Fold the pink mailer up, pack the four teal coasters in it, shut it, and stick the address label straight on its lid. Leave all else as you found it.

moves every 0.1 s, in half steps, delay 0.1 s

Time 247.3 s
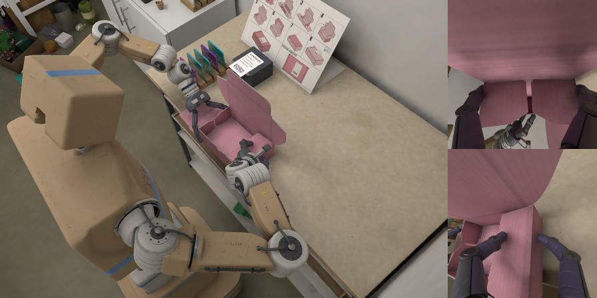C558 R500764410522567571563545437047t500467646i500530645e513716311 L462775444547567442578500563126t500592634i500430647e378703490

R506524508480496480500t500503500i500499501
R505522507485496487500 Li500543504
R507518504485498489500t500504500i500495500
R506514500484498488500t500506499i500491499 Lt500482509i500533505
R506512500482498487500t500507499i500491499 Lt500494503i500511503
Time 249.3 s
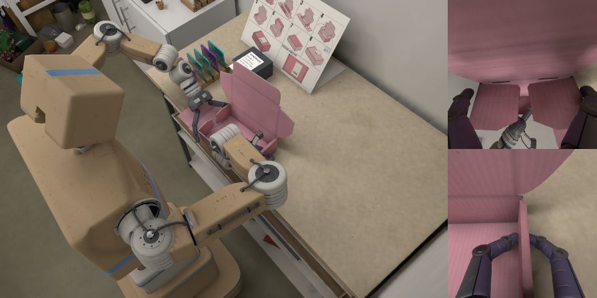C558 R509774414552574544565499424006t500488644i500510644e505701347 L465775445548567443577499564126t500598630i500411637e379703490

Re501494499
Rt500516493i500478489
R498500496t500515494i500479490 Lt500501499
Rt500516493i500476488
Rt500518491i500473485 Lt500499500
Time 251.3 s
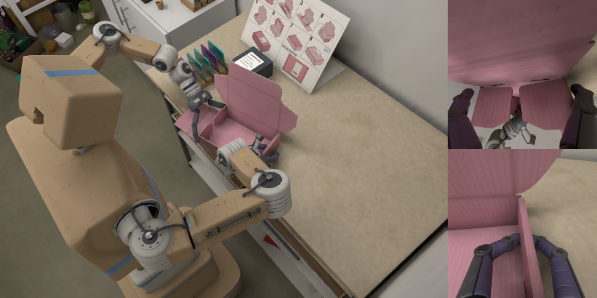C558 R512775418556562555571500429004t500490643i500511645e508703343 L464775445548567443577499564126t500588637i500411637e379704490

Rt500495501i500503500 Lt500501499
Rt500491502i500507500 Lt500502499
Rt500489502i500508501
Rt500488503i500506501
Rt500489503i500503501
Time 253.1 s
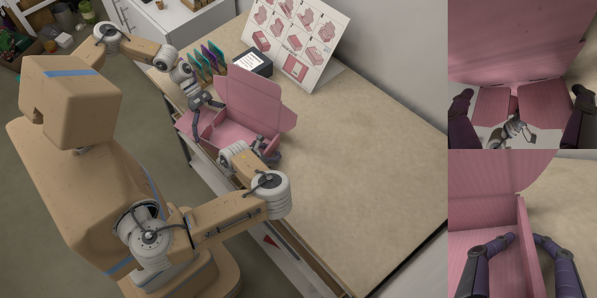C558 R513775418556561556570501429025t500479645i500521646e508703342 L465775445548567443577499563126t500590636i500411637e380703490

Rt500488504
hold
Rt500487504
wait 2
R498510496500500497500t500483503i500503500 L501498499500494500500
R498496496t500482503 L501496499500490500500
R497484497500498497500 L500496500501488499500
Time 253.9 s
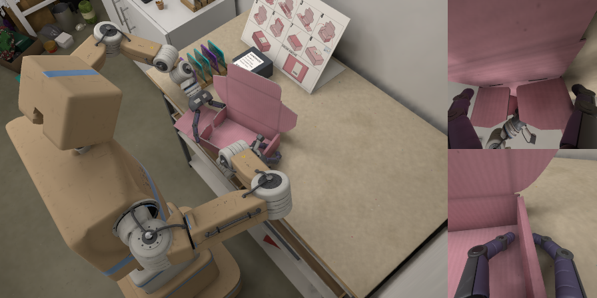C558 R513775418556562556570501429026t500478646i500521646e508703342 L465775445549567444576499565126t500590636i500411637e380704490

R494474497500498500500 L499496499501490499500t500494504i500505504
R491474489499492510500t500504499 L497496497500494500500t500488508i500511508
R488484481498486520500t500511498 Li500511507
R490488478498482523500t500511498 Lt500499501i500504502
R489490479498482523500t500507498 Lt500492503i500516506
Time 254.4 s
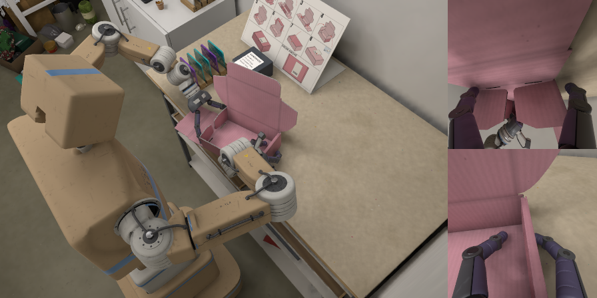C558 R511772416549566557574504433039t500468647i500524646e510699337 L465775446553567447572499570126t500580643i500419643e377704490

R492492485499488516500 Lt500498501i500504502
Rt500502500 Li500501501
Lt500501500
Li500498500
R499498499
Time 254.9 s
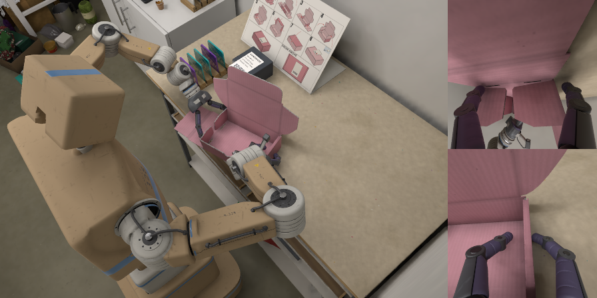C558 R510771414537571561578512439032t500476646i500524646e513697329 L465775445553567447572499570126t500577645i500425646e377704490

L497498497
R504498498499498499500 L496496502t500502499i500498499
R515496498494498497500 L492494509
R524498503491496495500 L489492512t500505497i500495497
R523506513488494492500 L486490512
R517514520488494492500 L486490512t500505496i500494496
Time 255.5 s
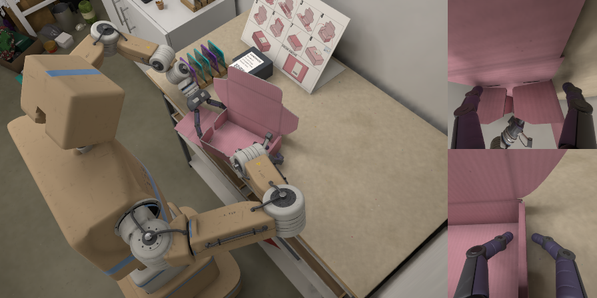C558 R513771414537572559579508440031t500476646i500524646e513696329 L464774447553567447572499570126t500579643i500422644e376704491

R511514526491496492500 L488490511t500504498i500496497
R505510521494498495500t500511500i500489500 L490492508500502500500t500505497i500495496
R500504508t500506498i500492498 L493494505500504500500t500504498i500496497
Rt500504500i500497500 L493494502501506501500t500505496i500494496
R500498497t500504500i500496500 L493494502501506501500
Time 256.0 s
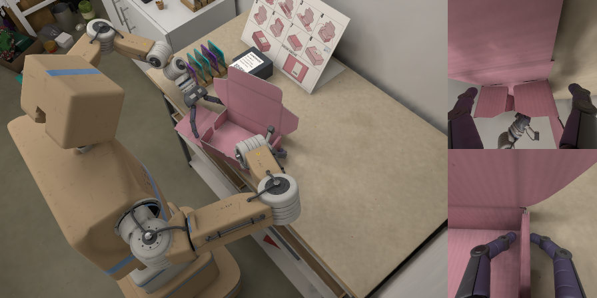C558 R516774419539574555582500442018t500483646i500517646e511696336 L462773450552567446573499569126t500587639i500415639e373702492

Rt500503501i500498501 L493494502500506500500t500505496i500494496
Rt500503500i500496501 L492494503
Rt500507498i500491497 L492494503501504499500t500505496i500494496
Rt500515494i500480491 L493494502500506500500
Rt500499500i500500501 L493494502500506500500t500505495i500494496
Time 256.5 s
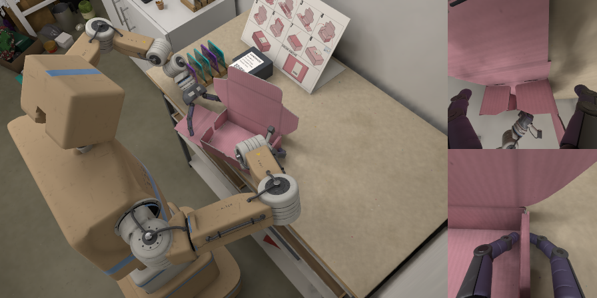C558 R516774419539574555582500442009t500487646i500513646e511696336 L460772451550567445575498566126t500593633i500407635e372701492

Rt500496501 L493494502500506500500
Ri500502501 L493492502500506500500t500506495i500493496
Rt500498501i500501500 L493492502t500504497
Rt500500501 L494494500500504500500
Rt500501500 L496496499
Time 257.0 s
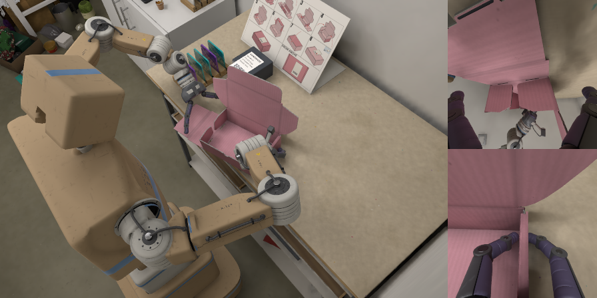C558 R516774419539574555582500442011t500486646i500513647e511696336 L458771452547567442579499562126t500601627i500398629e372700492

hold
hold
Rt500506500i500495500
hold
Rt500501500i500497500
Rt500508495i500486493
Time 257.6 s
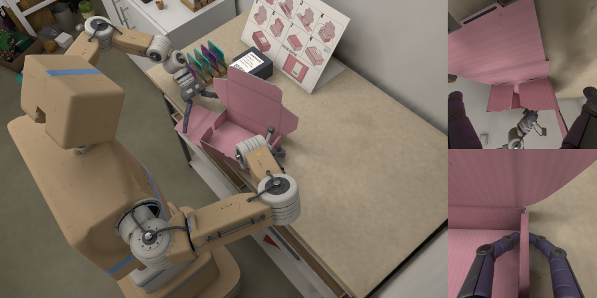C558 R516774419539574555582500442006t500489647i500512648e511696336 L458771452546567441579499561126t500601627i500397629e372700492

Rt500517490i500473485
Rt500524486i500466478
R494496495500502500500i500467479
R488496489500508500500
R485496487500512500500
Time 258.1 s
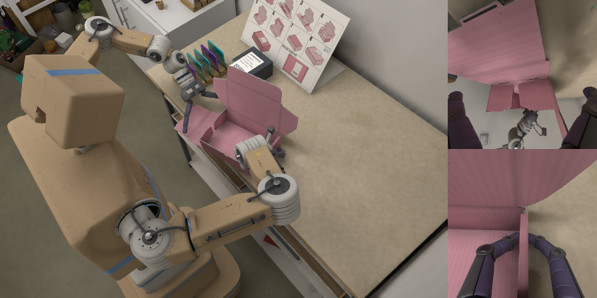C558 R516774419539574554581500442003t500491645i500510646e511696336 L458771452546567441579499561126t500601627i500397629e372700492

R482498484500514500500
R484498485500514500500
R484498485500514500500
R483498482500514500500
R482496484500514500500
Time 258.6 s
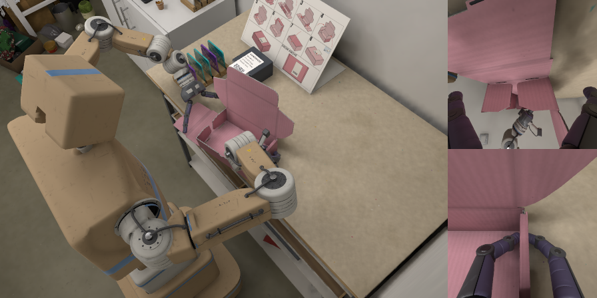C558 R512774416545574549574500433003t500491645i500510646e509697340 L458771452546567441579499561126t500601627i500397629e372700492

R484498485500514500500
R484498485500512500500
R482498484500514500500
R482496484500514500500e479496532
R487496488500510500500e486490525
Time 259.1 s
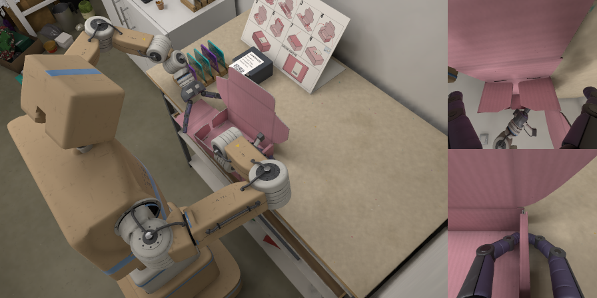C558 R508774412551574544565500424003t500491645i500510646e506698347 L458771452546567441579499561126t500601627i500397629e372700492

hold
hold
R500498497500502500500
hold
hold
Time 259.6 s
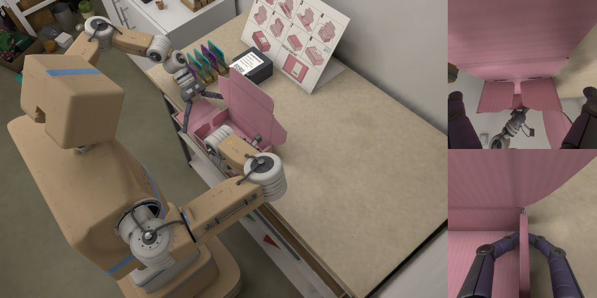C558 R507774411553574542562500421003t500491645i500510646e504696350 L458771452546567441579499561126t500601627i500397629e372700492

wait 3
R498494496
L497496497
hold
hold
L500498497
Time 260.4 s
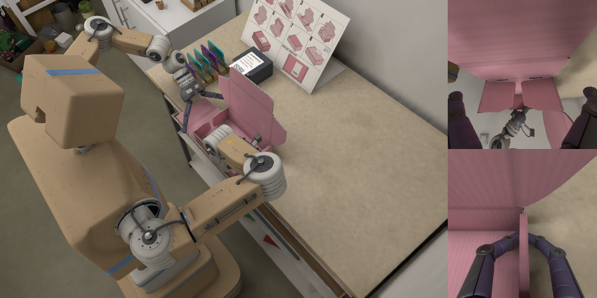C558 R507774410553574541562500421003t500491645i500510646e504696350 L458771452546567441579499561126t500601627i500397629e372700492

R500498497
R500502497504498496500
R499504499508498488500e494504513
R499504499509498487500
R497506500511498488500e487502518
R499508499511498488500
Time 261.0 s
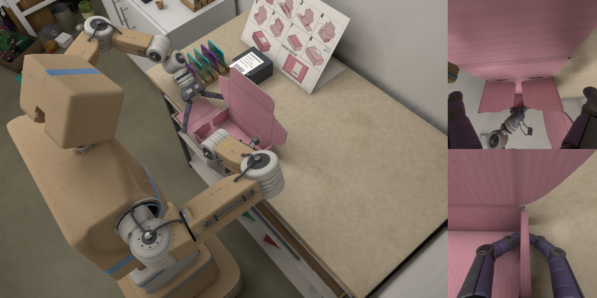C558 R507775411557568546563500422003t500491645i500510646e503697352 L458771452546567441579499561126t500601626i500397629e372700492

R500512500512498487500t500517492i500474486e484512521
Rt500506497i500490496
Rt500499500i500501500
R504514498508500491500t500497500i500503500
Rt500495500i500504500
